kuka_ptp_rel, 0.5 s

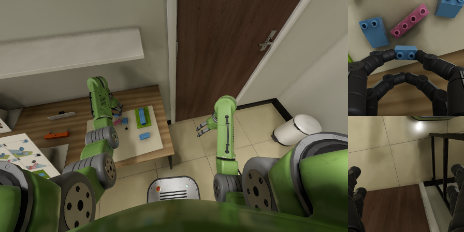R joints 9 -37 66 83 59 -147 -40, 388 -246 102, 0 0 -100, 0 100 0, 126, tips 18 -74 147, 18 74 147, -18 74 147, -18 -74 147. L joints 15 30 16 52 138 122 25, 601 339 60, 0 0 -100, 13 99 0, 24, tips 18 19 146, 18 -21 146, -18 -5 141, -18 4 140. Torso joints 710. Base. Camera 101 -6 782, 52 -5 -86, -9 -100 0

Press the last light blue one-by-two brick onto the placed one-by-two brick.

R: PTP_REL {A1 -0.02, A2 -0.08, A3 0.04, A4 0.07, A5 0.01, A6 -0.01, A7 0.02}
L: PTP_REL {A1 -12.71, A2 6.32, A3 -4.48, A4 -2.41, A5 0.81, A6 -1.37, A7 28.37}
L: GRIP(9.7)
